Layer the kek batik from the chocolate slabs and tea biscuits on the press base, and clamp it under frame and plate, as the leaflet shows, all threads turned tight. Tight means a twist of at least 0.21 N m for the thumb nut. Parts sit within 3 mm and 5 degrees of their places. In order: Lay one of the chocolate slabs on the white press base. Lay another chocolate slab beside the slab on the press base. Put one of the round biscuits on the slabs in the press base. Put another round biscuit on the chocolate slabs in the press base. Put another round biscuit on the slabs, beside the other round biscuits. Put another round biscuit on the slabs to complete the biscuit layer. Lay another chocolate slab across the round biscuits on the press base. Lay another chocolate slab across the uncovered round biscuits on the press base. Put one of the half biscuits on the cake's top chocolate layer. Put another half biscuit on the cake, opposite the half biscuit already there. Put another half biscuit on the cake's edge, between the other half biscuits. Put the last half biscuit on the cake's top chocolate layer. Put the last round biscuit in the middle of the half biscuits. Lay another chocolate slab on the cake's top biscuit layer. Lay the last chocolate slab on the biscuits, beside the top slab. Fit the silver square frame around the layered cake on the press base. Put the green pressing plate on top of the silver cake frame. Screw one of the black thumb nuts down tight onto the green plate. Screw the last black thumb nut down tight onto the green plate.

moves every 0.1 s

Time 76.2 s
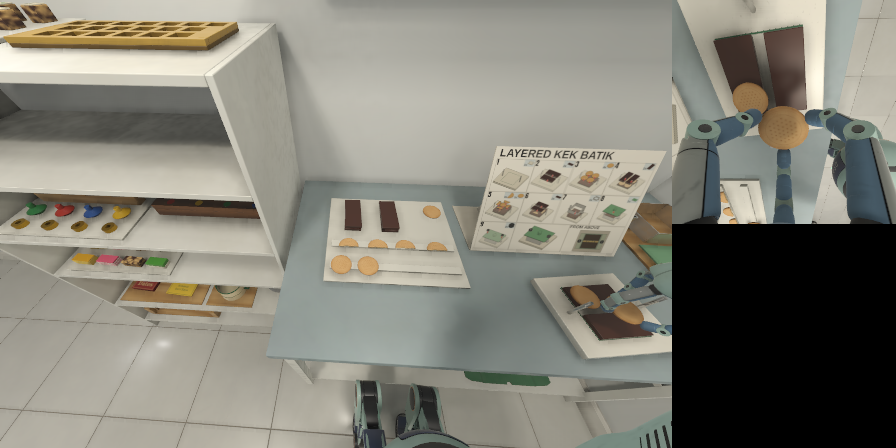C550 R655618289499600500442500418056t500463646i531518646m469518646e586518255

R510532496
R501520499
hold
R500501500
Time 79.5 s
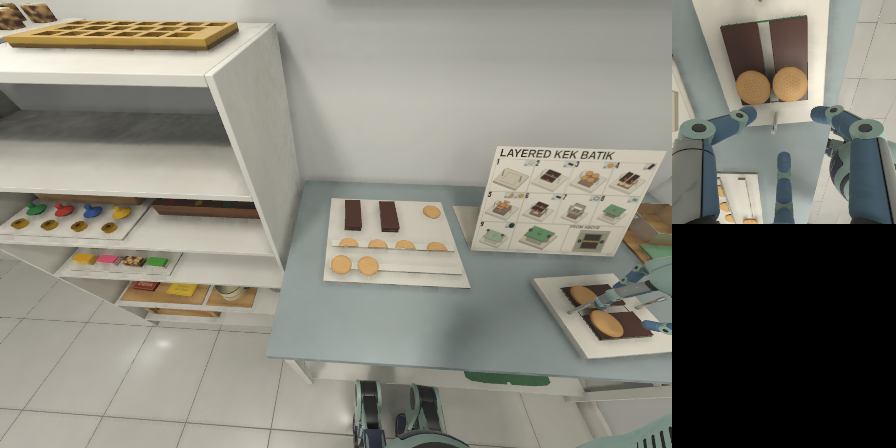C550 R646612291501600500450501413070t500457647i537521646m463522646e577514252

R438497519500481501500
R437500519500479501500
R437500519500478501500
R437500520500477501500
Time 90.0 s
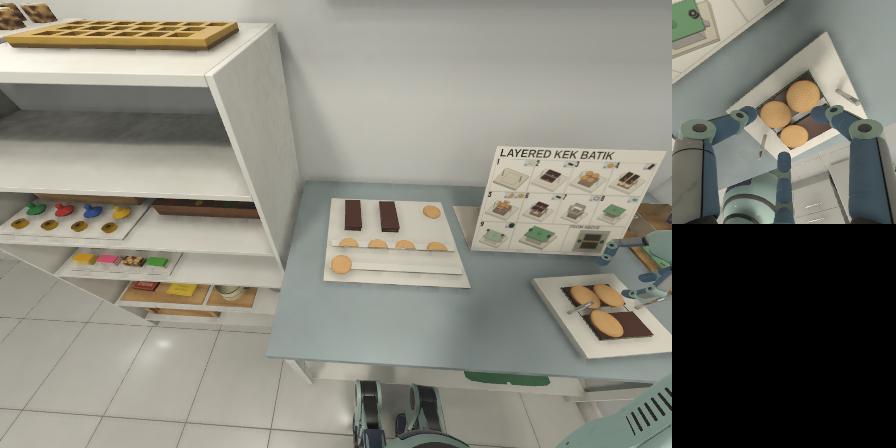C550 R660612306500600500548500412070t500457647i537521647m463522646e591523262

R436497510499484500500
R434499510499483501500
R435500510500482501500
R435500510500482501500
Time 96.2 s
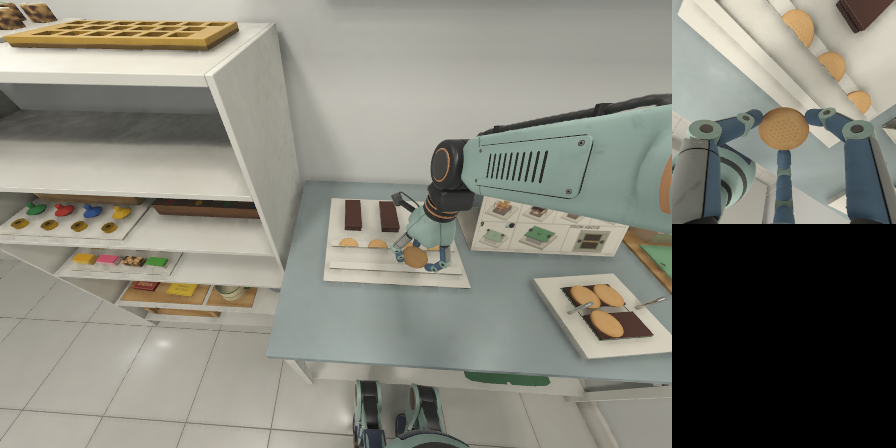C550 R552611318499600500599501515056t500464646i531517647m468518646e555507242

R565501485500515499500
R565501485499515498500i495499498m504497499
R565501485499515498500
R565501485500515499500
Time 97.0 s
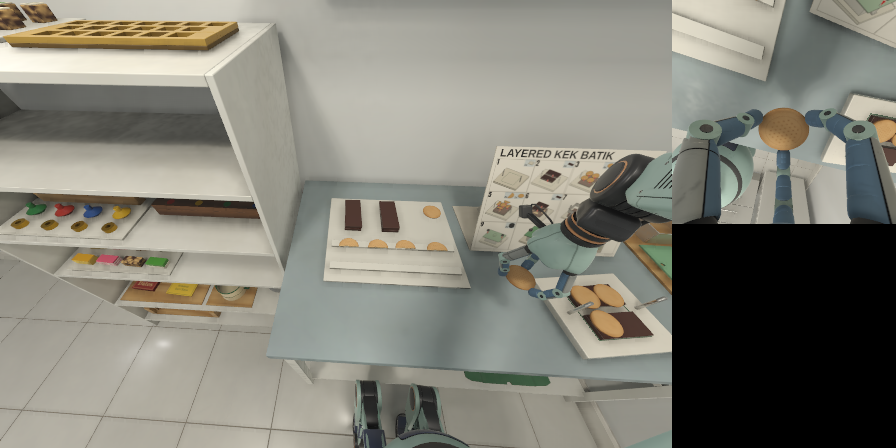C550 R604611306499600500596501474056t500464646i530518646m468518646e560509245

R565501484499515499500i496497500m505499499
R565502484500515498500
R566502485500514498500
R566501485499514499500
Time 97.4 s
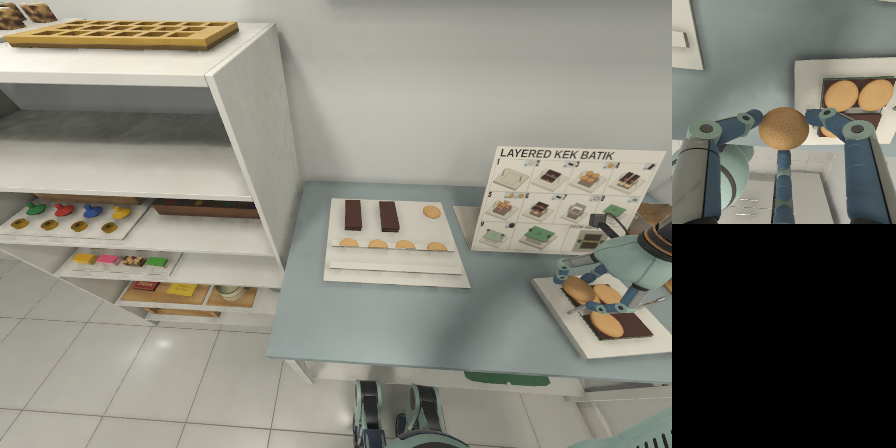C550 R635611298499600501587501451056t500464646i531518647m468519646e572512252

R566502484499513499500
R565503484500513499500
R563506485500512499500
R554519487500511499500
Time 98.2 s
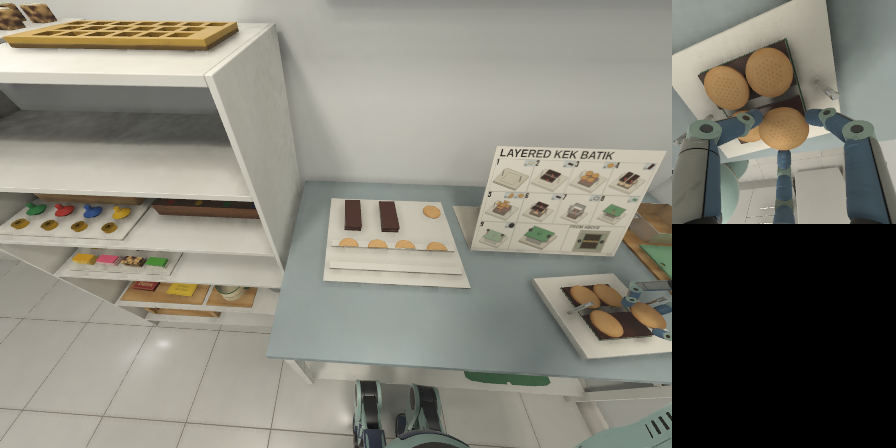C550 R673625289499600500571501430056t500464646i531518647m468519646e601528258

R500507500499501499500
hold
hold
hold
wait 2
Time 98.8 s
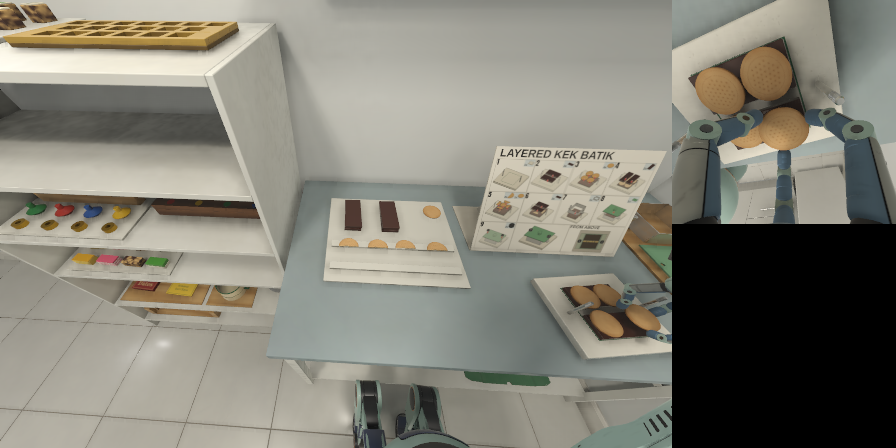C550 R674626289500600500570500429056t500464646i531518647m468519646e602528259

R500506499
R500512498500499500500
R501513499
R501510500m504497499
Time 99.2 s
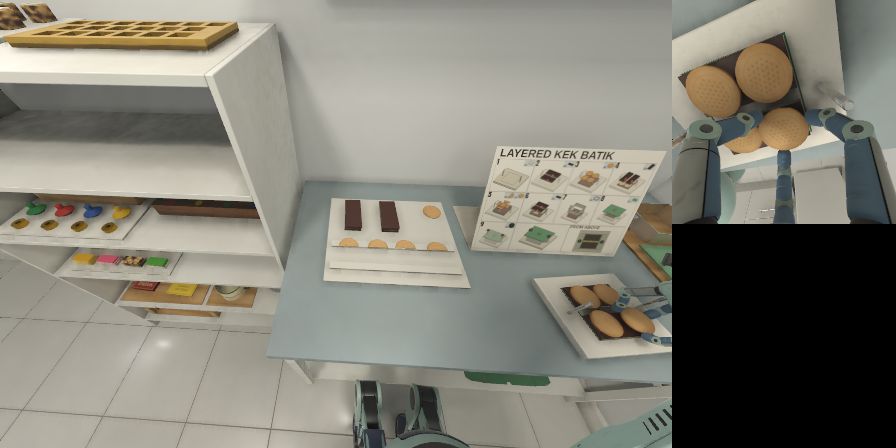C550 R674630289500600500571500430056t500464646i531518647m468519646e603529259

R500506500
Ri495498499
hold
hold
Rt500501500i498499499m502499499
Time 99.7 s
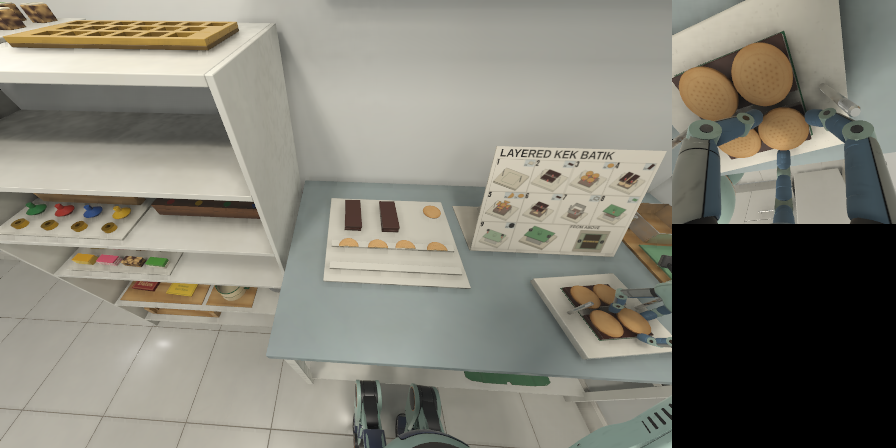C550 R674632289500600500571500430056t500464646i531518647m468518646e603530260

Rt500499500i500499500m501500500
Rt500498500i502501500m498501500
Rt500496500i504502500m496502500
Rt500496500i504503500m496502500
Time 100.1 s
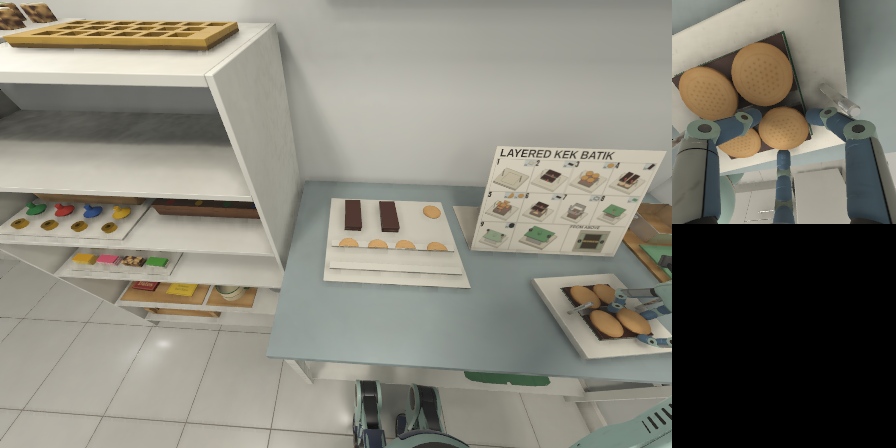C550 R674632289500600500571500430060t500462647i533519647m466519646e603530260

Ri504502500m498501500
Ri502501500
Rm500501500
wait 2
R500480500t500488500i510506500m490506500
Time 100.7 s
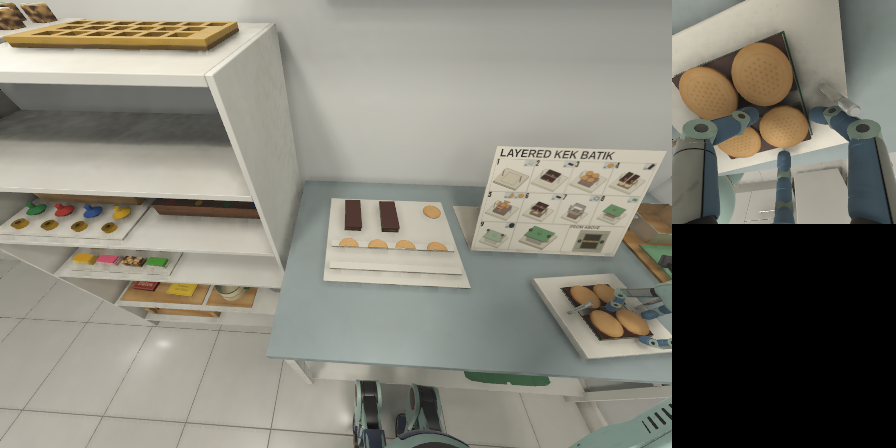C550 R674632289500600500571500430066t500459647i536520647m464521646e603530260

R497461502
R485453510
R471456520
R457472529
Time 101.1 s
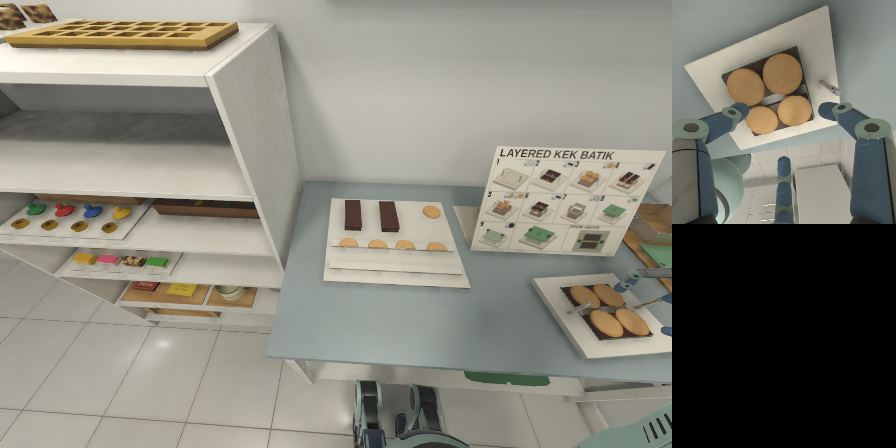C550 R668614293500600500571499430088t500448647i545526647m455526646e594523258

R448490535
R445498537
R444500538500498501500
R447500536501491501500
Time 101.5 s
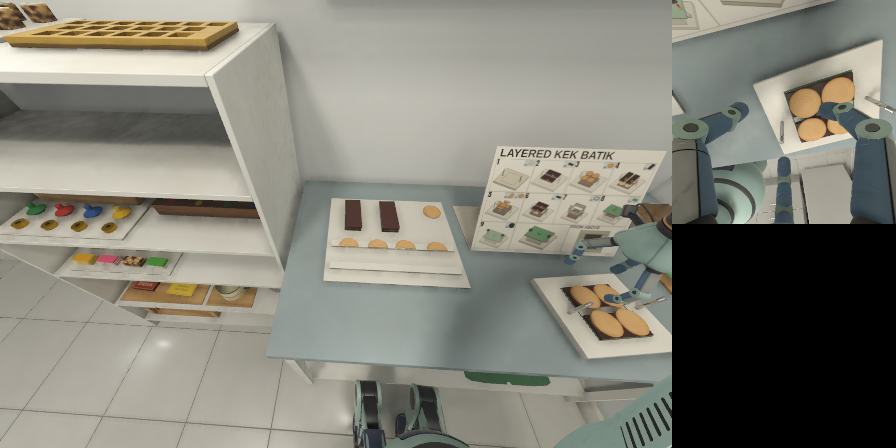C550 R648611306501600499571499430089t500447647i546526647m455526646e581518259

R450500533501481501500
R456500529500471501500
R461500526500465501500
R464500525501462501500
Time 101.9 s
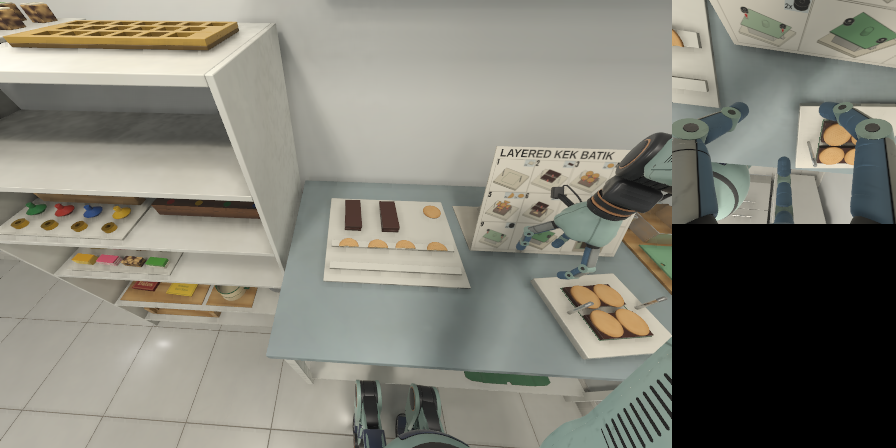C550 R627611320501600499590499457089t500447647i546526647m455526646e573516261

R465500524501461501500
R466500522501461501500
R468500521500462500500
R469500521500462500500
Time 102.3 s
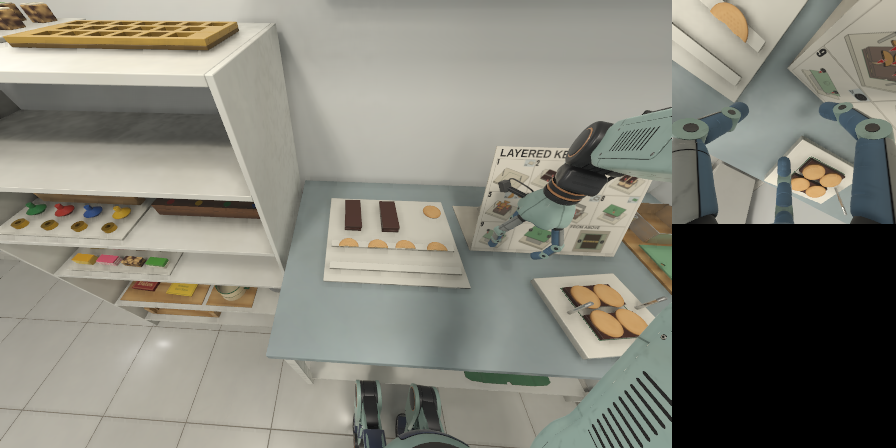C550 R610611331501600500598499520089t500447647i546526647m455526646e569517263

R468501521500461501500
R469501521501461501500
R470500521501461501500
R470500520500462501500
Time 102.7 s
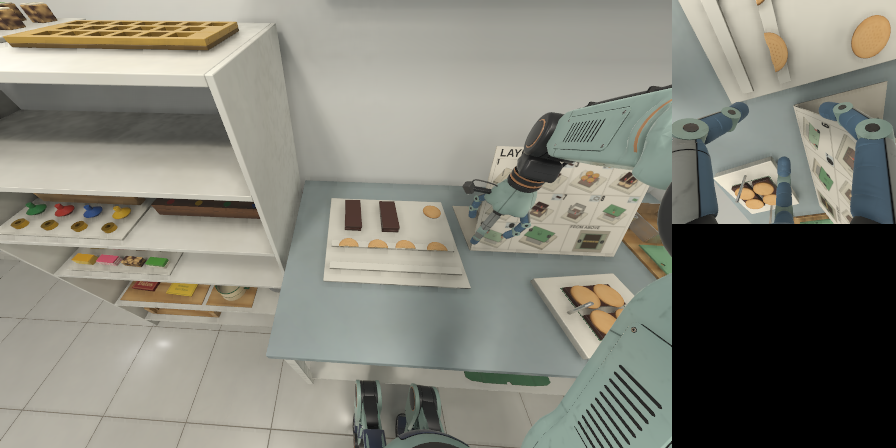C550 R597611340500600500570500571089t500447647i546526647m455526646e566518266

R470500519500462500500
R471500519501462500500
R470500520501461501500
R470501520500461501500
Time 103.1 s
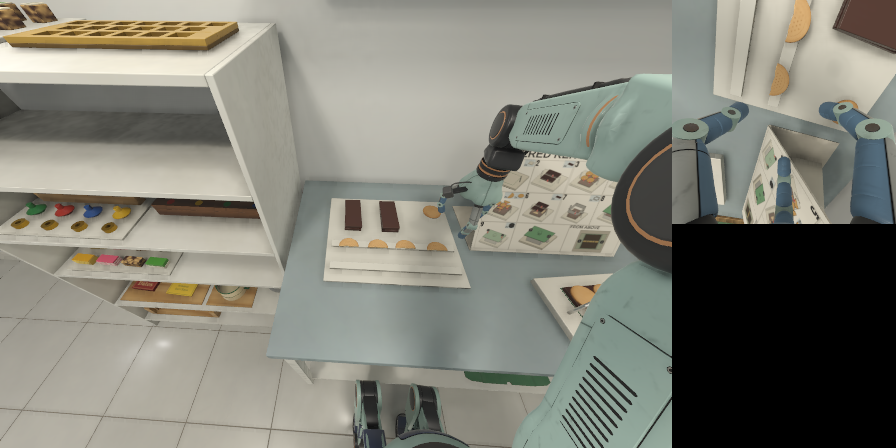C550 R584611349500600500519500598089t500447647i546526647m455526646e563520270

R470500520500461500500
R470500520500462500500
R469500520500462501500
R469501520501462501500
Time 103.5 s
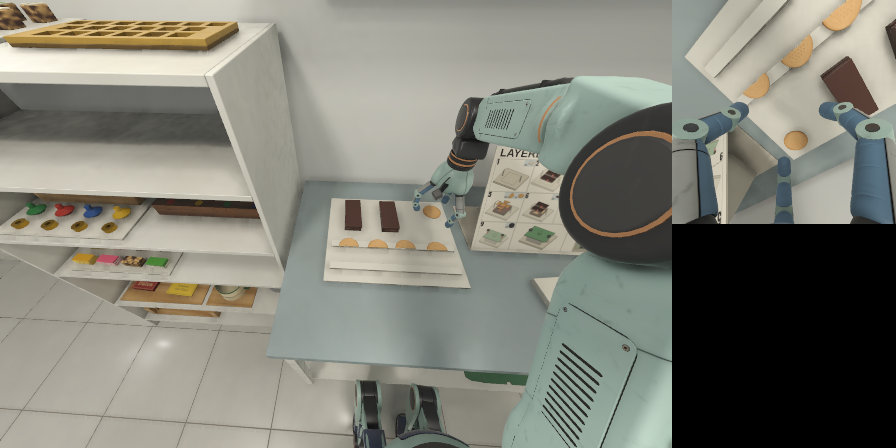C550 R573611356500600500469501595089t500447647i546526647m455526646e560524276

R469501521501461500500
R467500522500461500500
R466500522500461501500
R465503523501461501500
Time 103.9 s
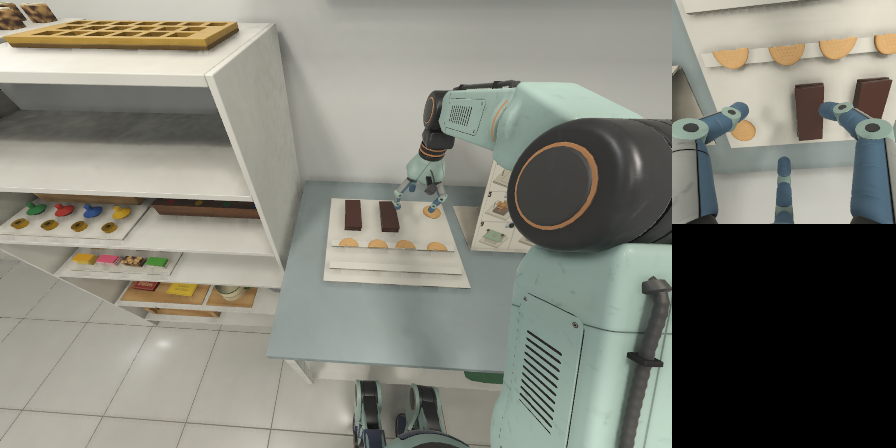C550 R559611366500600499421501562089t500447647i546526647m455526646e555529283

R465508523501463500500
R469520520500465500500
R477532515500470501500
R487536509501482501500
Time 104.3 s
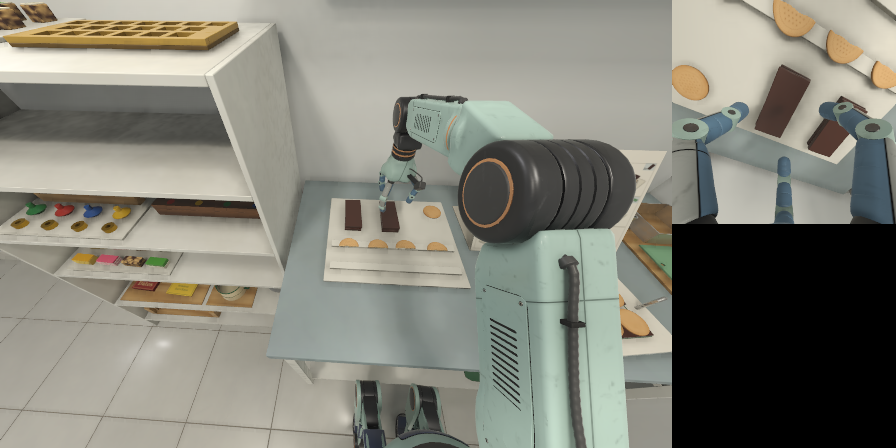C550 R544619375500600499400500508089t500447647i546526647m455526646e550538292

R495531503
R499517500
hold
hold
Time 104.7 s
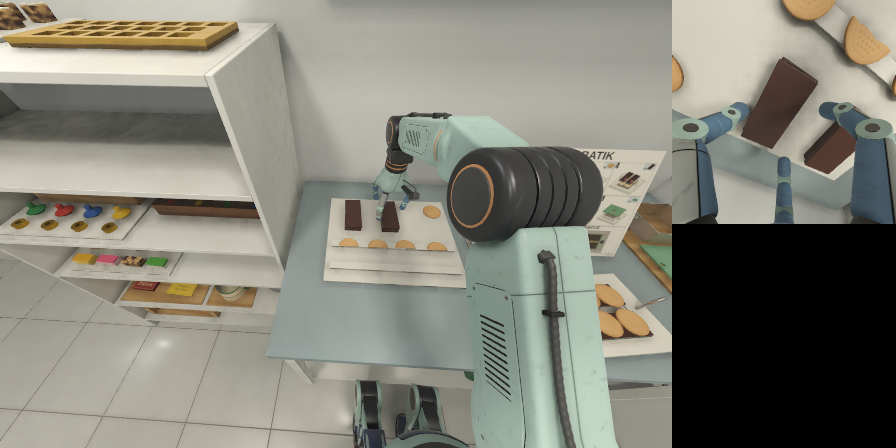C550 R543628376500600500400500502089t500447647i546526647m455526646e549541294

R501500500500500500500
hold
hold
hold
R501508497
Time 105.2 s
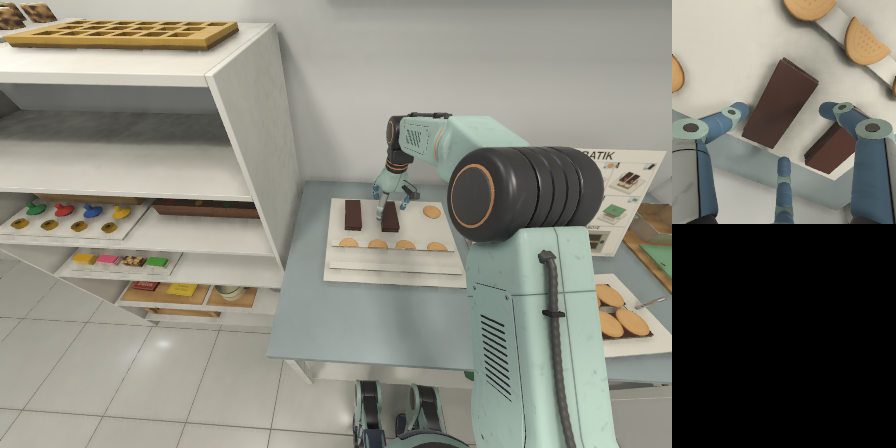C550 R543628376500600500400500502089t500447647i546526647m455526646e550541294

R502516496
R502517497
R501514499
R500508500
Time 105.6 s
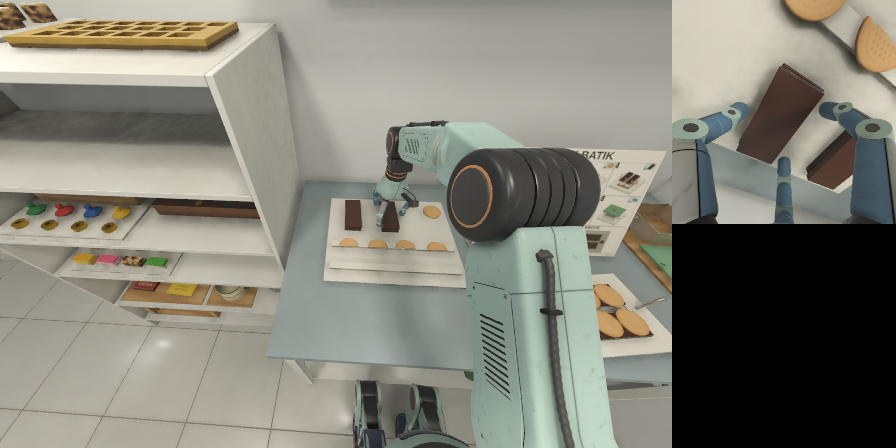C550 R543634375500600500400500502089t500447647i546526647m455526646e550542295

hold
hold
hold
Rt500512500i490494500m510494500
hold
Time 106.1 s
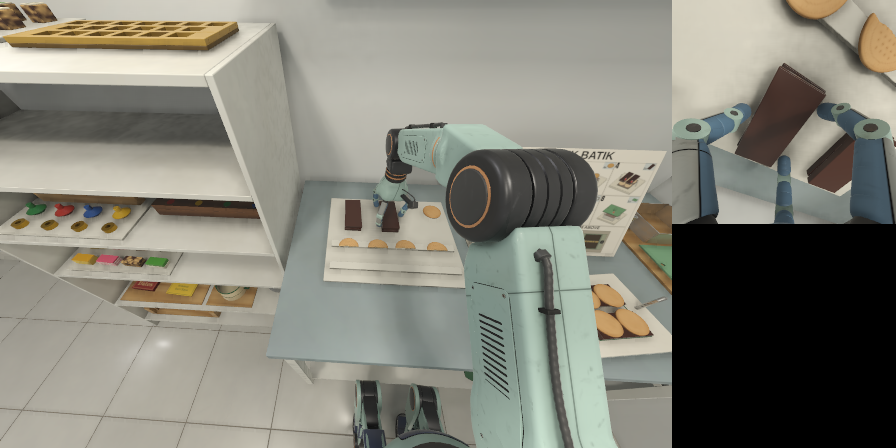C550 R543635375500600500400500502084t500450647i544525647m456525647e550542295

Rt500511500i490494500m510494500
Rt500501499i498499499m502498499
Rt500503499i497497499m503497499
Rt500504499
Rt500508499i495495499m505496499
hold
Rm504495499
Rt500506499
hold
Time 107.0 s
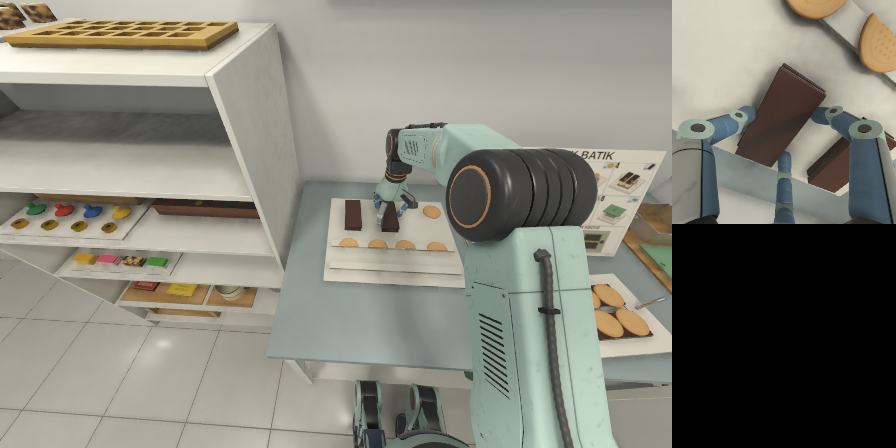C550 R543635375500600500400500502070t500456647i536522646m464522646e550542295

R500495500
R500487500i497495499m503495500
R500475500
R500461499500499500500
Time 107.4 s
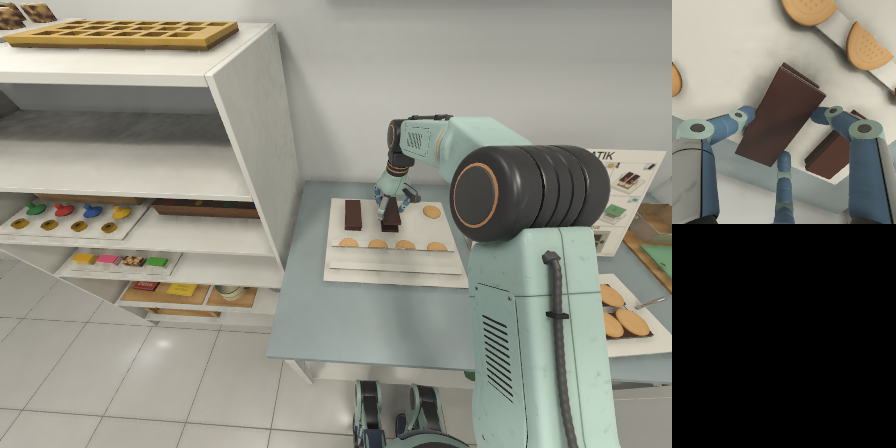C550 R543627375500600500400500502069t500455647i536521646m464521646e550540293

R508455492
R522457479
R536468467500499500500t500507499i498495499
R544484458
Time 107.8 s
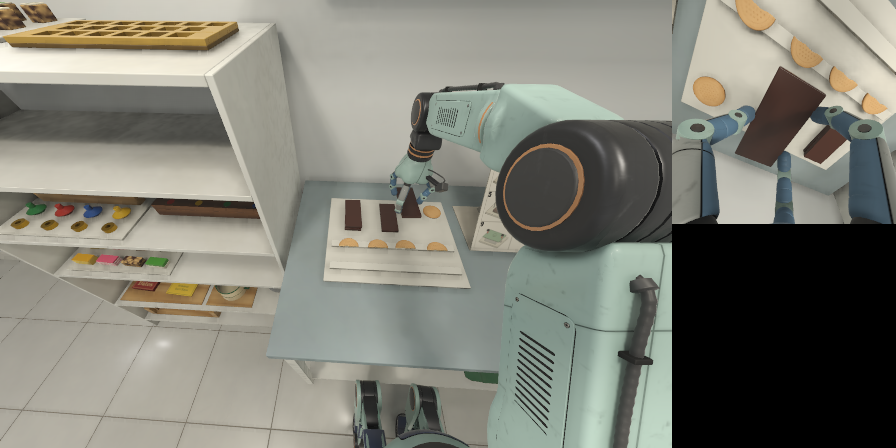C550 R554611365500600501400500501070t500455647i536521646m464521646e554529283

R548496454
R548500453499499500500
R549500454
R550499455499499499500m502495499
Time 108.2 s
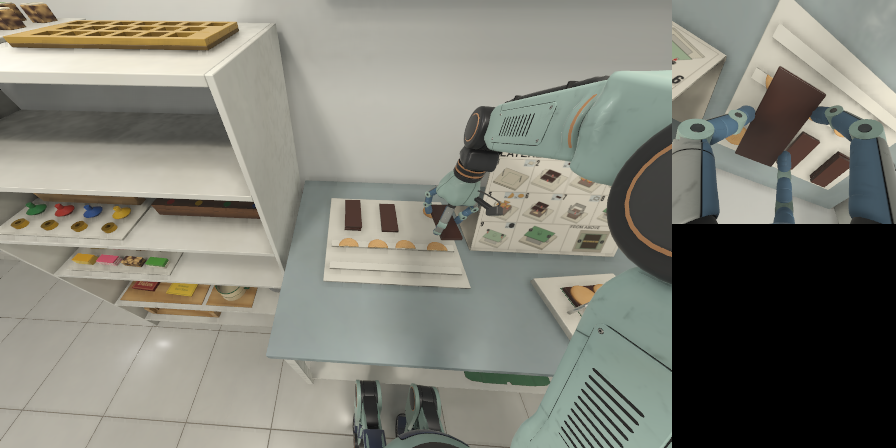C550 R575611344499600500400499499070t500455647i536521646m464521646e560518267

R551499457499499499500
R553500459500498499500
R555500460
R556500461499499499500
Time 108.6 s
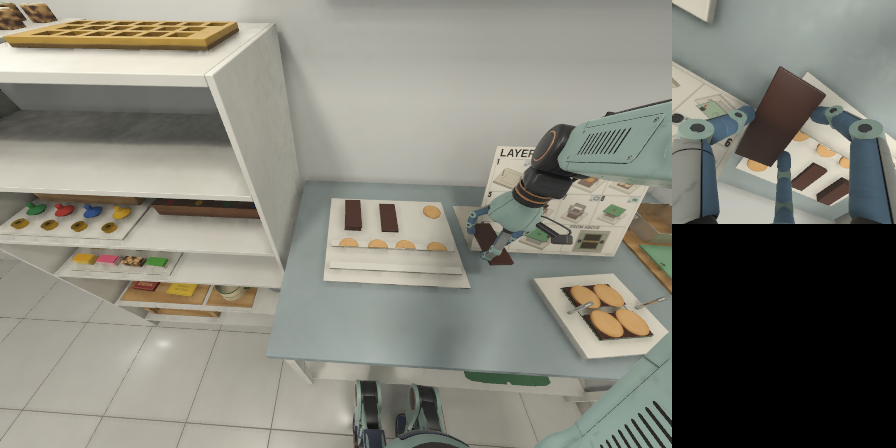C550 R595611329499600501400499497070t500455647i536521646m464521646e563513257

R556500463499499499500
R558500465499499499500
R559500466499499499500
R560500468499499499500
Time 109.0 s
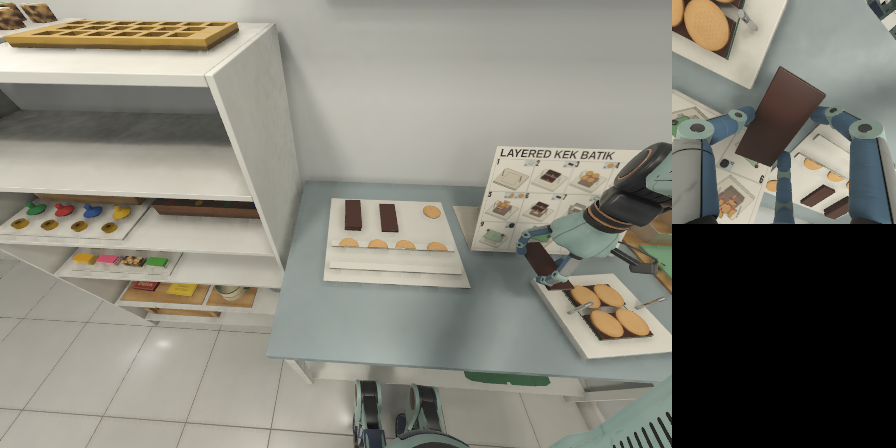C550 R622611311499600500400499496070t500455647i536521646m464521646e568513254

R561501469499498499500
R562501469
R557509471500499499500
R547522475
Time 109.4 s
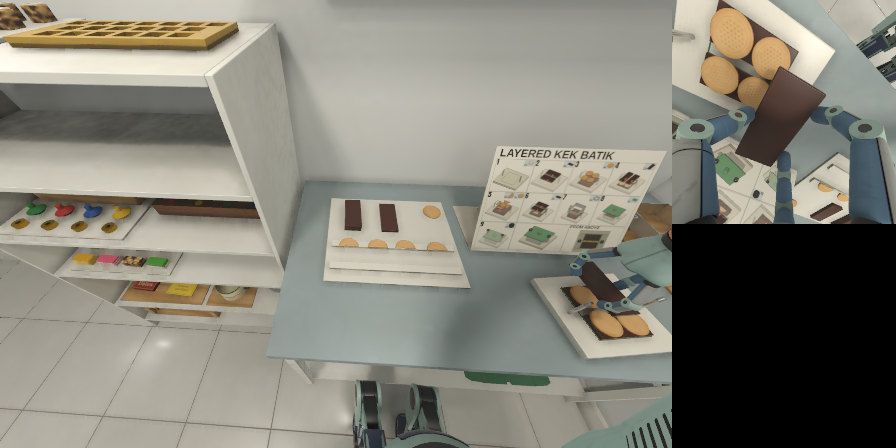C550 R647614299499600501400499494070t500455647i536521646m464521646e579516256

R533531483
R517532493
R505524498
R500511500
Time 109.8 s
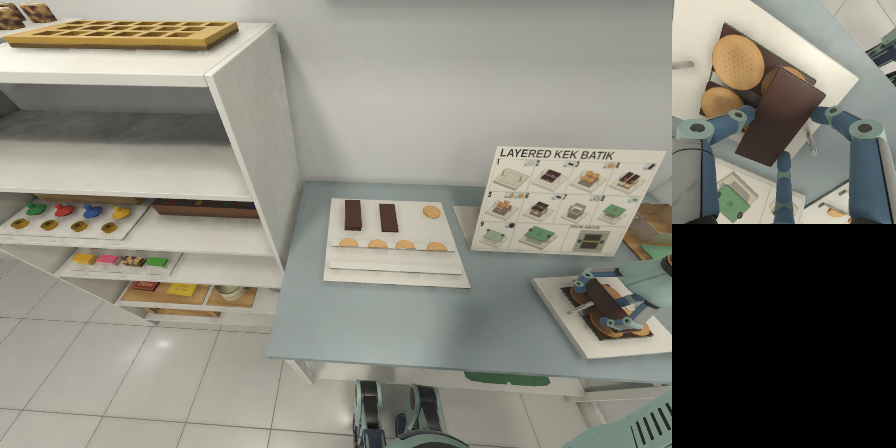C550 R653625295499600500400499493070t500455647i536521646m464521646e588520258

hold
hold
hold
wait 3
R502506499
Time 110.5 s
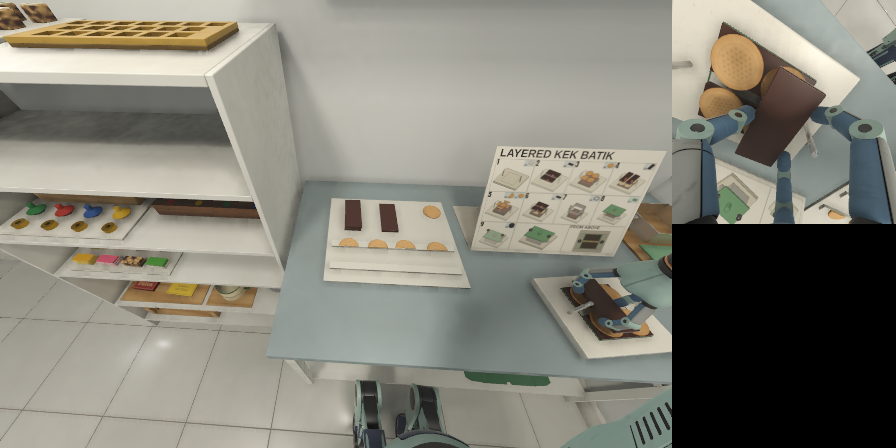C550 R653625295500600500400500493070t500455647i536521646m464521646e588520259

R503512498
R502513498
R501510499
R500505500
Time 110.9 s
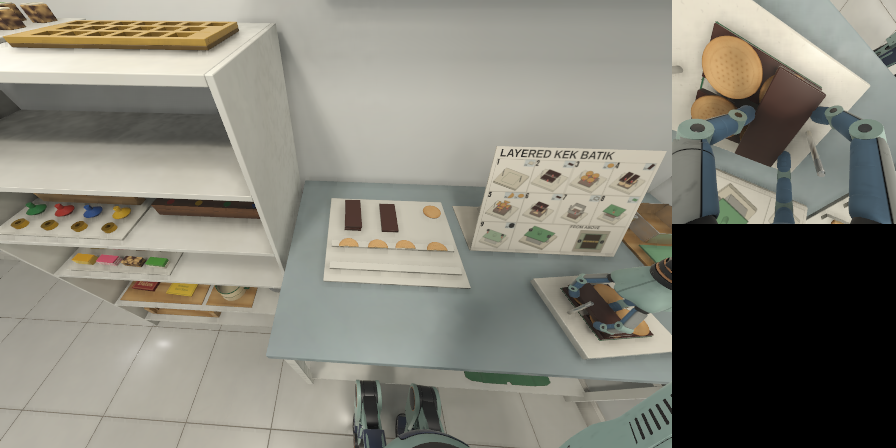C550 R654630295500600500400500493070t500455647i536521646m464521646e590522260

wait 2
R500500500t500505500i499497500m502496500
Rt500502500i500499500m501499500
Rt500499500i501501500m499501500
Rt500497500i503502500m497502500
hold
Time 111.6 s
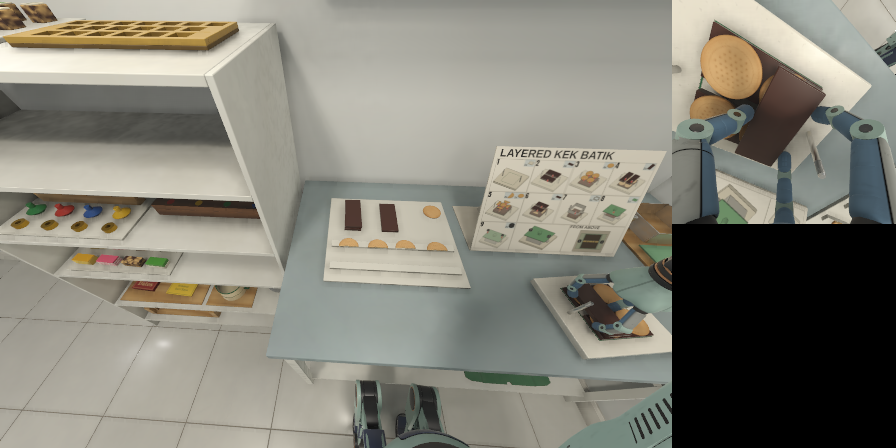C550 R654630295500600500400500493073t500453647i538522646m463522646e590522260

hold
Rt500500499i502501500m497501500
Ri502501500
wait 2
R500480500t500495500i505503500m495503500
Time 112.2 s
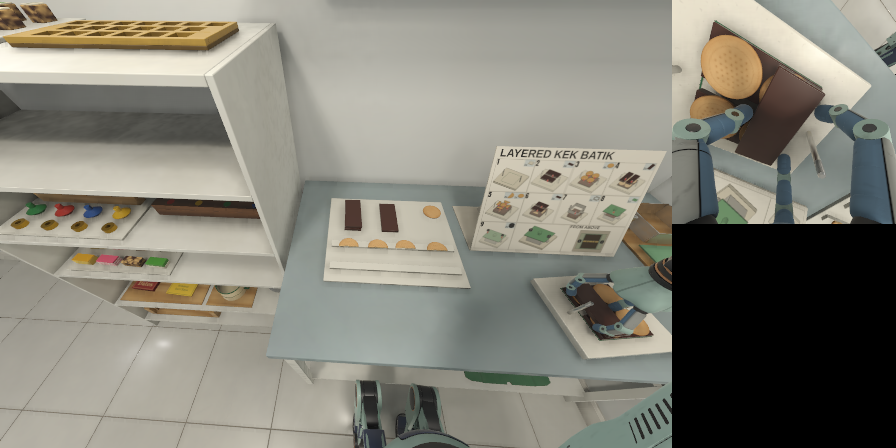C550 R654630295500600500400500493078t500452646i541524646m459524646e590522260

R497461502
R483455510
R466461520
R453476528
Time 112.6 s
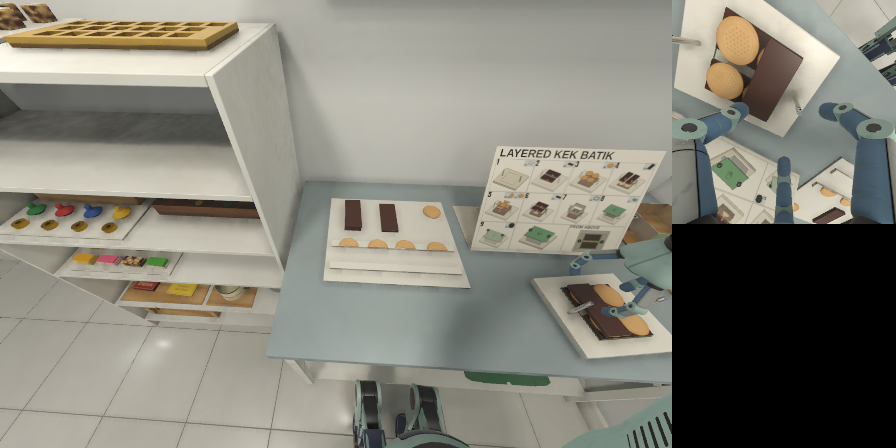C550 R644612301501600500400501494089t500447646i545526646m455526646e580516256

R445491532500501501500
R442499534
R441501535500501501500
R441501535
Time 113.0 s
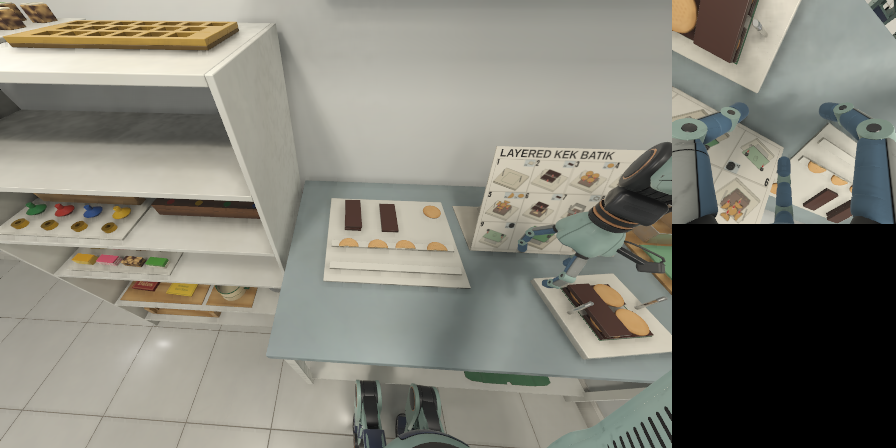C550 R619611315501600500400501495089t500447646i545526646m455526646e569513255

R441500535500501501500
R441500535
R441501535500501501500
R441501535500502501500
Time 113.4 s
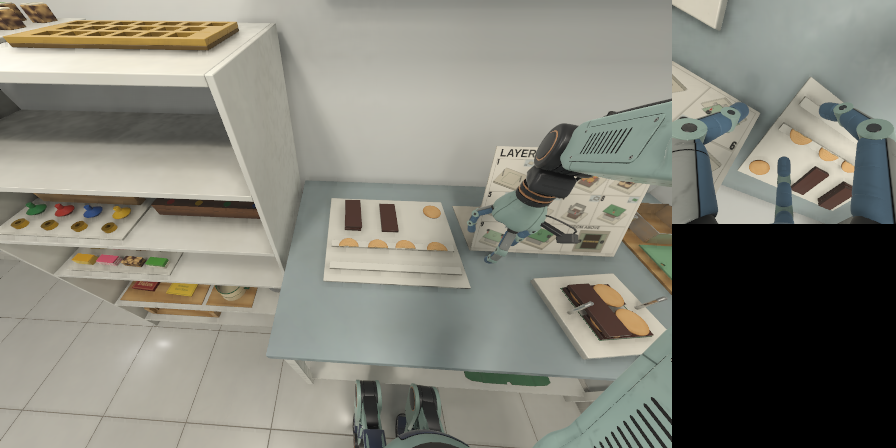C550 R594611330501600499400501497089t500447646i545526646m455526646e563513257

R441501534
R440501535501501501500
R441501535501501501500
R441501535
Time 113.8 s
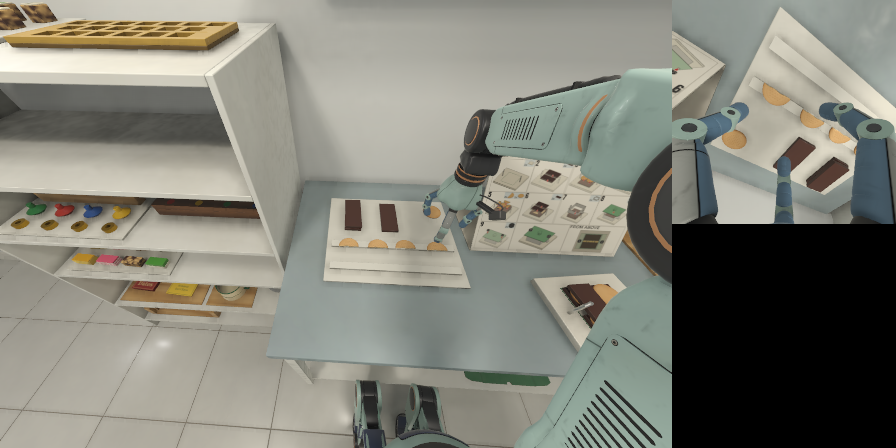C550 R569611345501600500400501498089t500447646i545526646m455526646e559516264

R442502535500501501500
R441502534
R441502535501501501500
R441501535501501501500
